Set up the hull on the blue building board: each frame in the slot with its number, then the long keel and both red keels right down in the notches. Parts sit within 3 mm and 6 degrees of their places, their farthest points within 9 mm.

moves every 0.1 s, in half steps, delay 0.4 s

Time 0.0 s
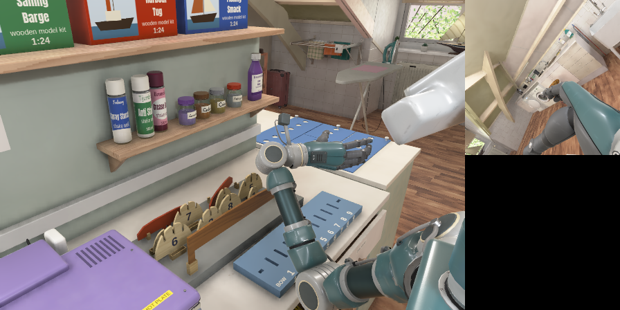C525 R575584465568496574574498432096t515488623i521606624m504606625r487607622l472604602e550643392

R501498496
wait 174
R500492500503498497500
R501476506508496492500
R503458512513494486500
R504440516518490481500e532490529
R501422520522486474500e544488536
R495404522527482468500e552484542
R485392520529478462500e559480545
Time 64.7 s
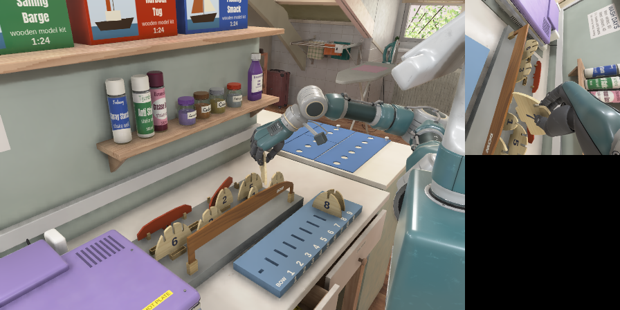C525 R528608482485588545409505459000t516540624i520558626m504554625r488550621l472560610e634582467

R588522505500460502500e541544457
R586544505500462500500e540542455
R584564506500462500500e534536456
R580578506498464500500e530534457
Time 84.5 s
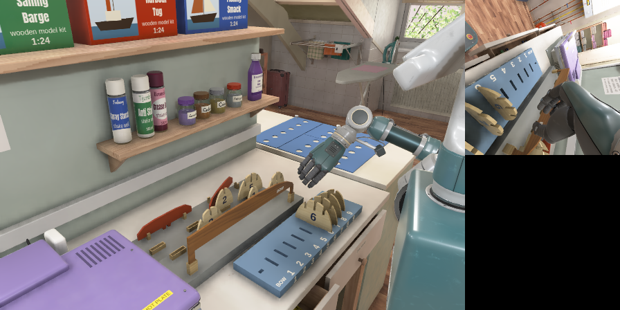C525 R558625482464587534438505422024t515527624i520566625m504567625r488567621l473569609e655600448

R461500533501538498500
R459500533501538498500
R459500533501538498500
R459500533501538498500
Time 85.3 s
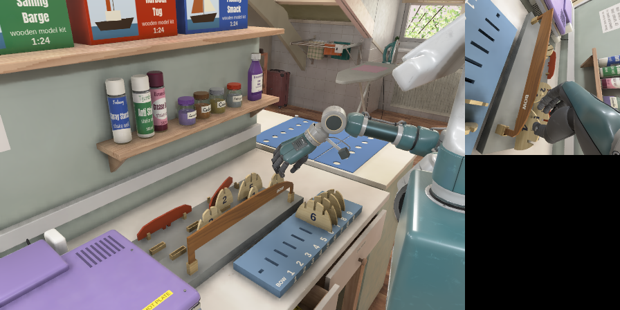C525 R542625498491587548406508467024t515527624i520566625m504567625r488567621l473569609e644590460

R459498533502538500500
R459498533502538500500
R461500533501538498500
R461500535501538498500
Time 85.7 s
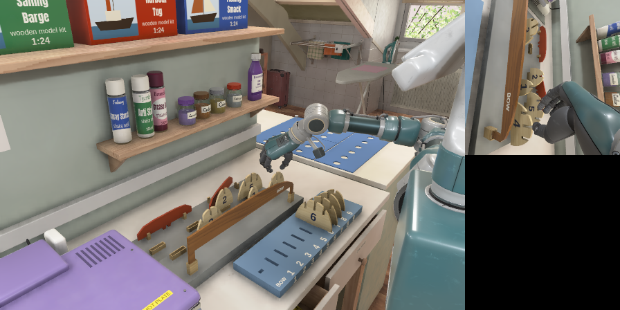C525 R534625506505588548401510494024t515527624i520566625m504567625r488567621l473569609e634583468

R461500535501538498500e433466519
R461500533501536498500e426464517
R461504533502536500500e423468513
R463516532500536500500
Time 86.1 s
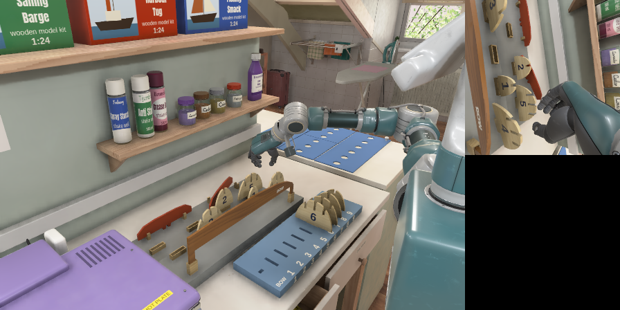C525 R525625514520587545403511521024t515527624i520566625m504567625r488567621l473569609e620576473

R471536526500528498500
R481548515501520498500
R491542506502510500500
R498526500
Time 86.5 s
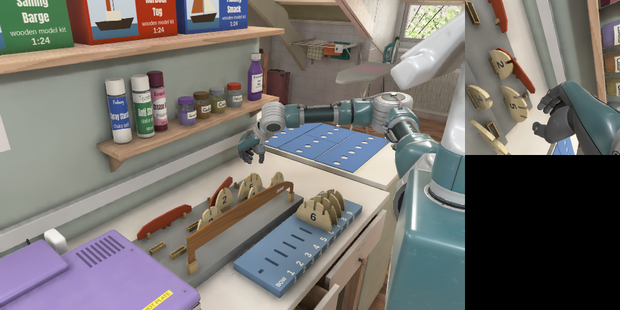C525 R517627521532587538412512546024t515527624i520566625m504567625r488567621l473569609e604569476

hold
hold
hold
hold
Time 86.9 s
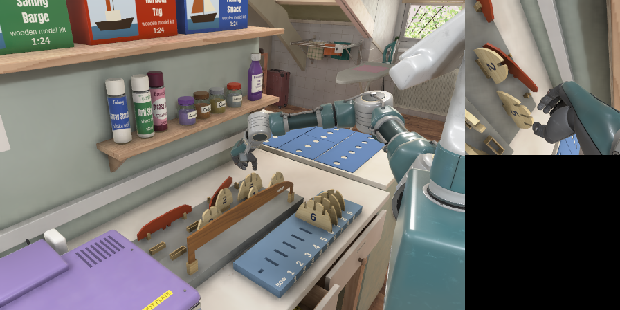C525 R515636524536586535417512554024t515527624i520566625m504567625r488567621l473569609e597570477

hold
hold
hold
R503498495
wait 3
R501516498t500505500i501495500m500495500r500495500l500495500
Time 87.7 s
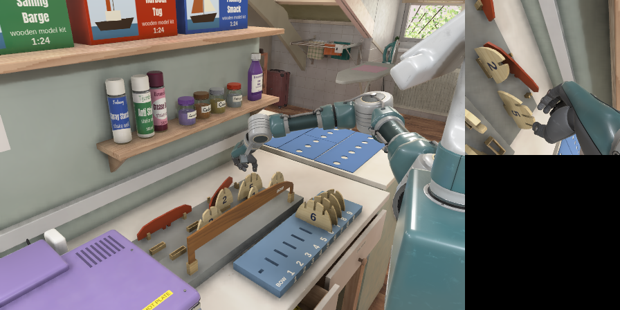C525 R515636524536586535417512554024t515527624i520566625m504567625r488567621l473569609e597571477

R502536500500502500500
R502550500t500505500i500495500m500495500r500495500l500495500
R501550498t500504500i500495500m500495500r500495500l500495500
R501536496t500504500i500495500m500495500r500495500l500495500
R501518496t500504500i500495500m500495500r500495500l500495500
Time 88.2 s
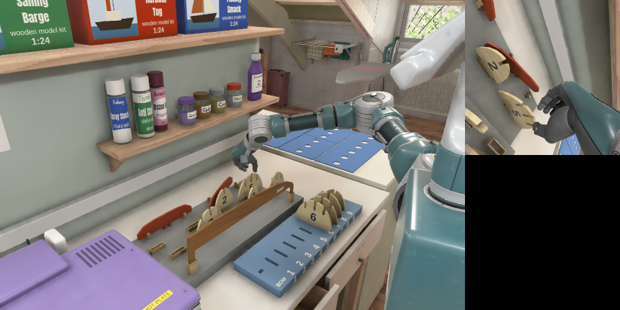C525 R515638524536586535417512554019t515530624i521563625m504564625r488564622l473566609e596572477

R501506496t500505500i500495500m500495500r500495500l500494500
Rt500503500i500497500m500495500r500495500l500494500
Rt500501500m500497500r500495500l500495500
Rt501510497i499494498m500499499r500495500l500496500
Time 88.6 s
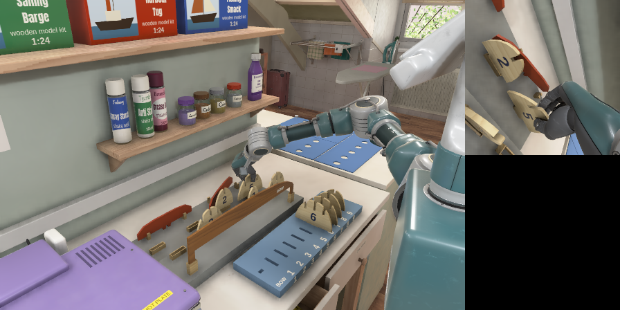C525 R515647524536586535417513555007t515535624i521557626m504558625r488558622l473560609e595574477

Rt503520493i499490496m501497498r500497500
Rt503525489i499486494m501496497
R501498498r501496498
Rt503523490i499483493m500494497l500498500
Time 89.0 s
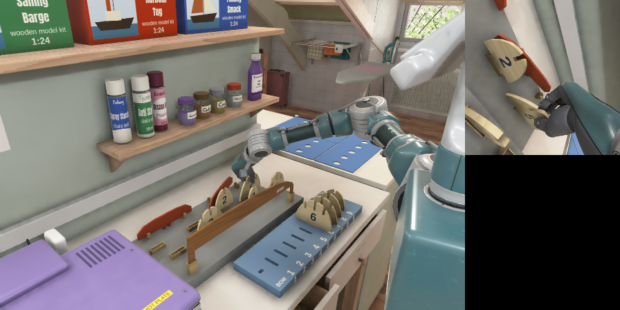C525 R515648524536586535417512555004t514536625i521555626m504553626r488551622l472553610e595574477

Rt502522491l500504500
Ri498489496
hold
Rl500504500
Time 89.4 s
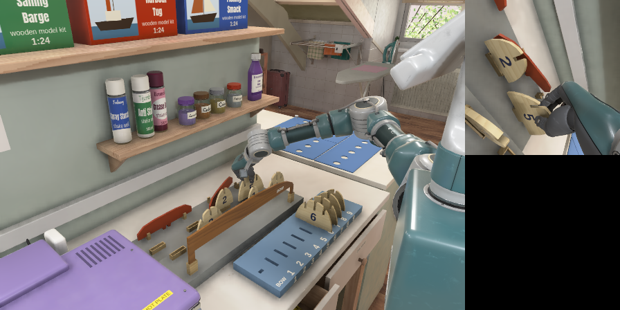C525 R515648524536587535417512555000t515540624i522556626m505553625r488550622l472551610e595574477

Rl500504500
Rl500504500
hold
hold
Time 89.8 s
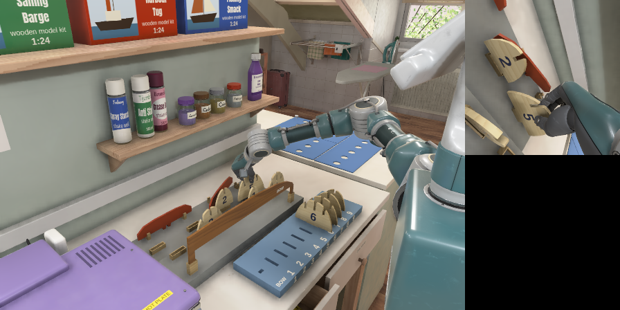C525 R515648524536587535417512555000t516540624i521556626m504553625r488550622l472555610e595574477

hold
hold
R501488498e502494500
R501472498e504488499
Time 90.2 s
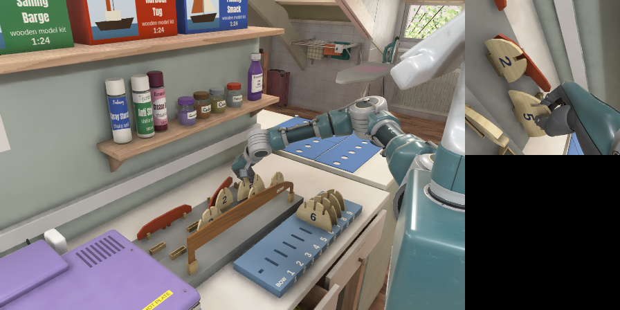C525 R515648524536587535417512555000t516540624i521557626m504553625r488549622l472560610e595574477

R501442498e508480498
R502416493500498500500
R509398485500490502500
R516398475500482502500
R527398466500474500500
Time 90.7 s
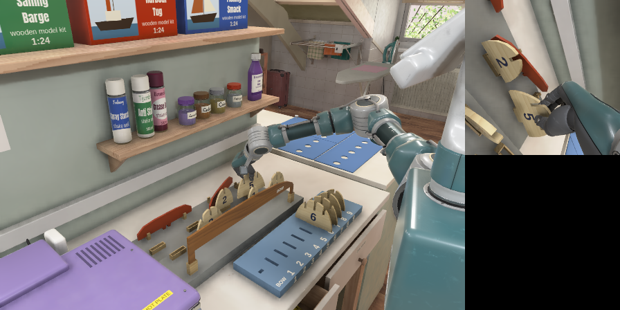C525 R515642524536587535417512555000t516540624i521557627m504553625r488549621l472560610e596572477

R530402457500466500500
R533422452499462502500
R535446452499462502500
R536470454498462500500
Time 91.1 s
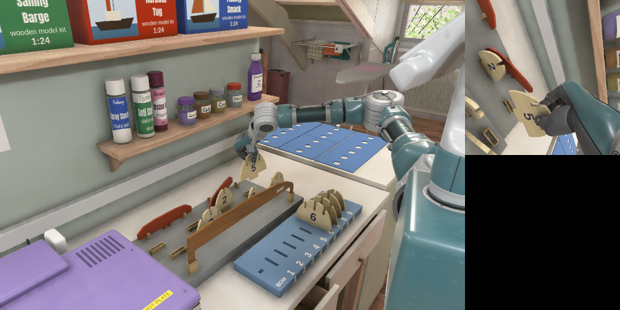C525 R518621520531587539411511544000t516540624i521557627m504553625r488549621l472560610e606569476

R536488454498462500500
R536498454499462502500
R536500454499462502500
R536498454499462502500
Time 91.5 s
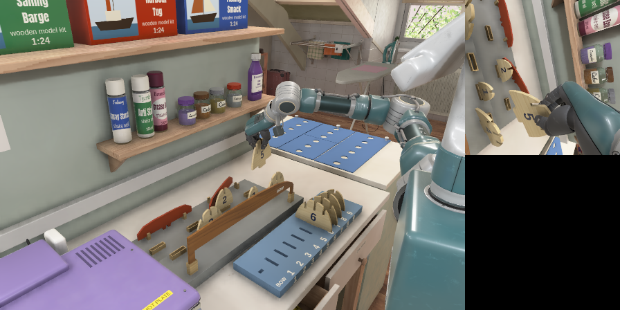C525 R525609511518587545402510518000t516540624i521557627m504553625r488549621l472560610e620574473

R536498454499462502500
R536498454499462502500
R536500454500462502500e541538473
R536498456500462502500e533540475
